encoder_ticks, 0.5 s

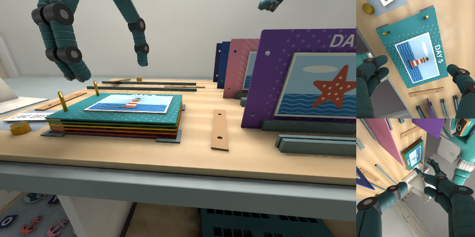R joints 123 44 -79 37 -26 109 45, 572 -70 1001, -54 65 -53, -75 -9 65, 28, tips 0 -23 145, 12 22 147, -12 22 147. L joints 136 80 -91 136 -74 78 67, 380 165 882, 4 -3 -100, 97 -25 5, 101, tips 0 63 146, 12 -55 147, -12 -55 147. Torso joints 344. Base. Head 13 25. Camera 180 21 897, 88 21 -42, 23 -97 0
3451,2550,1144,2470,1757,3289,2560,28,0,-23,145,12,22,147,-12,22,147,3593,2961,1013,3591,1201,2931,2815,101,0,63,146,12,-55,147,-12,-55,147,344,0,0,2048,2199,2331

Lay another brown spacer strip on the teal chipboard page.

3463,2630,1152,2479,1649,3232,2335,28,0,-23,145,12,22,147,-12,22,147,3593,2910,1025,3577,1210,2929,2608,63,0,46,146,12,-32,147,-12,-32,147,343,0,0,2048,2199,2331
